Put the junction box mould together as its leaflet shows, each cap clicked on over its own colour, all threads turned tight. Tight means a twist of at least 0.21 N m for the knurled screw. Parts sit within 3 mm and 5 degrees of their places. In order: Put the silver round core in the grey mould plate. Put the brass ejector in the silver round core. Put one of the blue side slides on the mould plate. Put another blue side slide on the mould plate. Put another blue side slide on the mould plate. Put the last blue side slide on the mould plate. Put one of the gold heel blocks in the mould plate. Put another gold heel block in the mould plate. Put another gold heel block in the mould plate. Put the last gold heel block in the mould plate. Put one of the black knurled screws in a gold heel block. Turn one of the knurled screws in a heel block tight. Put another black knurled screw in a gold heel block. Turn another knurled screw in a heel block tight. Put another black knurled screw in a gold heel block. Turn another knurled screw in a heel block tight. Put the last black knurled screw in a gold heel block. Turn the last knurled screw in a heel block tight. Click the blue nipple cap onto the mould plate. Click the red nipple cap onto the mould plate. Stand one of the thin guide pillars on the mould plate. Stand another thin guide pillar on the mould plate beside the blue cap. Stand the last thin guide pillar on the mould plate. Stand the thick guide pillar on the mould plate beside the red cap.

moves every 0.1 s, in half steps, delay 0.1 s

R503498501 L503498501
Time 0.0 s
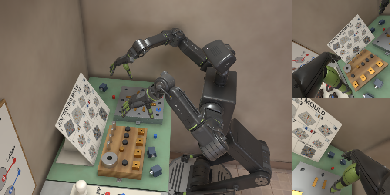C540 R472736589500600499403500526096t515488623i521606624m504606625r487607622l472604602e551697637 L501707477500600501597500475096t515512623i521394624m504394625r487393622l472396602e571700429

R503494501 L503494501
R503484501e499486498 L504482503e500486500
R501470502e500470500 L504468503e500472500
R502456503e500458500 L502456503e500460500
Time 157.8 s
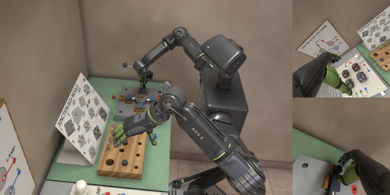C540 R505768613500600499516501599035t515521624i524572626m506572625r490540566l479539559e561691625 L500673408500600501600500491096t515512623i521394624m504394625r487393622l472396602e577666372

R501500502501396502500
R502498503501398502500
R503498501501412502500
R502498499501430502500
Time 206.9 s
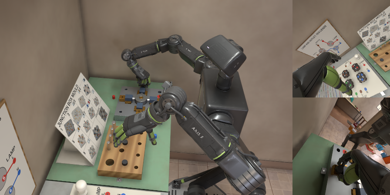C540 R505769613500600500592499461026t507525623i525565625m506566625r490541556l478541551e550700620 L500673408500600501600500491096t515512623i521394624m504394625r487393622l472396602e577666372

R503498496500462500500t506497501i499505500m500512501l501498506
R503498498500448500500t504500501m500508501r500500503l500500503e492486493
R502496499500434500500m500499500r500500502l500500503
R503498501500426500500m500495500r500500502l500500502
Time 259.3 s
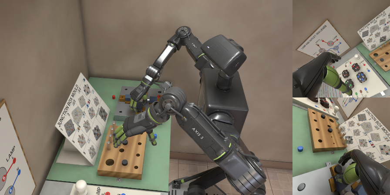C540 R499768556500600500422500438035t515522625i523572625m506572625r490540566l479539559e562689625 L500673408500600501600500491096t515512623i521394624m504394625r487393622l472396602e577666372

R501498502500502500500i500495500
R500498500500504500500t500506500i500495500m500495500e501510502
R502498499500506500500t500505500i500495500m500495500e506514506
R503500501500512500500t501505498i500498499m500499499r500500499e505520504
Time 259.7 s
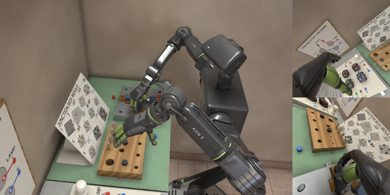C540 R499768556500600500420500439024t515527625i523566626m506566625r490540566l479539559e562689625 L500673408500600501600500491096t515512623i521394624m504394625r487393622l472396602e577666372

R503500501500520500500t502515495i499494498m500495498r500500498l500501498
R503500501500538500500t503524492i499490497m499491496r500500497l500500497e498524501
R502500499500556500500t504527490i498487496m499488495r500500497
R502500499500574500500i498487496r500500497l501500498e465510487
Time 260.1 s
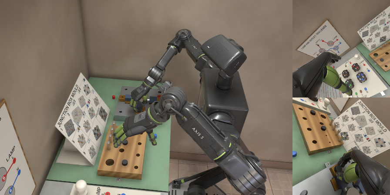C540 R500767556500600500407500463018t514532624i524565625m506564624r490540563l479539557e562695626 L500673408500600501600500491096t515512623i521394624m504394625r487393622l472396602e577666372

R500500500501588502500t504520493m500490496r500500497l501501498
R500504500500598500500t503514495i499493498m500492497r500500497l500501498
R501504502500606500500t503515494m500492497r500500497l500500498e403510442
R501504502500608500500t503514495l500500498
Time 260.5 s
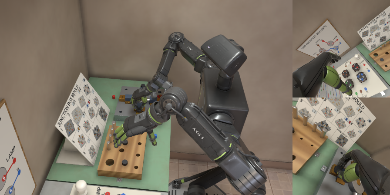C540 R499767556500600499403500523010t513536622i523560624m506563624r491540560l479540554e552696621 L500673408500600501600500491096t515512623i521394624m504394625r487393622l472396602e577666372

R501504502502608499500t503511496i499496499m500494498r500501498l500501498
R501504502501608497500t503509497i500497499m500495498e416498421
R501504502501608497500t503507498i500498500m500496499r499501498l500501499e426468413
R501504502502610499500t503505499i500499500m500497499r499501499l500501499e439444415
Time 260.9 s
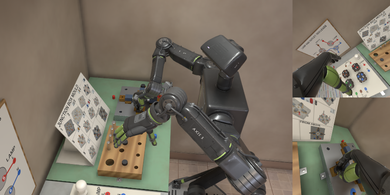C540 R499767556499600499457501590010t513536622i523560624m506563624r490541558l479541552e529695602 L500673408500600501600500491096t515512623i521394624m504394625r487393622l472396602e577666372

R501502502502610499500t503504499m500498499l500501499e456454430
R501502502499610498500t503503499i500501500r500501499e469464441
R501502502499610498500t503501500m500499500r500501499
R501502502499610498500r500502499
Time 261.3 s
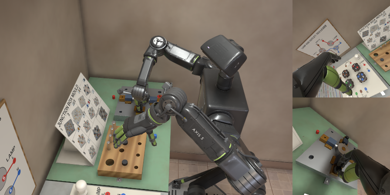C540 R499767556499600500536500593011t513536622i523561624m506563624r490542556l478542551e523688590 L500673408500600501600500491096t515512623i521394624m504394625r487393622l472396602e577666372

R501502502497608499500t503503499m500497499e496522500
R501502502498608501500
R501502502498610501500
R501502502497610499500t503504499i500499500
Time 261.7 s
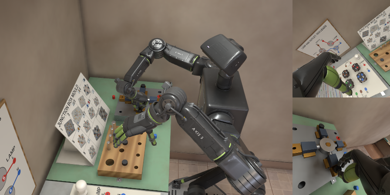C540 R499767556499600501592501538011t514536622i523561624m506563625r490543556l478542551e523692593 L500673408500600501600500491096t515512623i521394624m504394625r487393622l472396602e577665372

R501502502497608499500t502506499i499498500m500496499
R503502501498608501500t502507498m500495498
R503502501498610501500m500496498
R501502502497610502500t503505499i500499500m500497499
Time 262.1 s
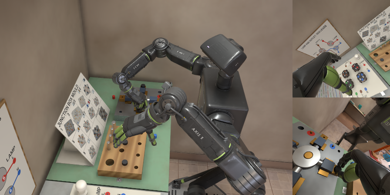C540 R500767556500600501592501460011t513536623i523560624m506563625r490543556l478542551e531695604 L500673408500600501600500491096t515512623i521394624m504394625r487393622l472396602e577666372

R500502500497610502500t503503499i500501500m500498499
R500502500498610501500t503502499
R500502500498610501500t503501500i500502501m500499500
R501502502497602502500t503502500r500500501
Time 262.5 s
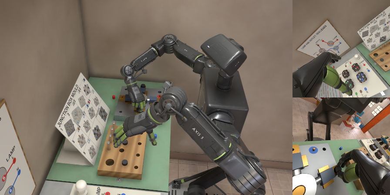C540 R500767556500600502535501406011t513535623i523560624m506563624r490543556l478542551e545696617 L500673408500600501600500491096t515512623i521394624m504394625r487393622l472396602e577666372

R501502502497586502500t503505499i499500500m500497499
R501502502497560502500e542486522
R500502500498530501500t502503499i500501500m500498499r500500499
Rt503502499i500502500
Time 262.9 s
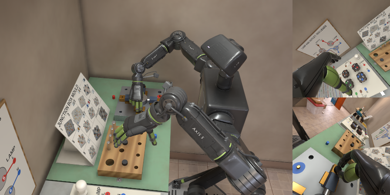C540 R500767556500600500492500400011t513535623i523560624m506563625r490543557l478542551e554694622 L500673408500600501600500491096t515512623i521394624m504394625r487393622l472396602e577666372

Rt503501500
Rt503503499i500501500
Rt502502500i500501501r500500501l500499501
Rt502496501i500504501m500503500r500498503l500500502
R503500501500496500500t502489502i501509502m500508501r500499505l501497505
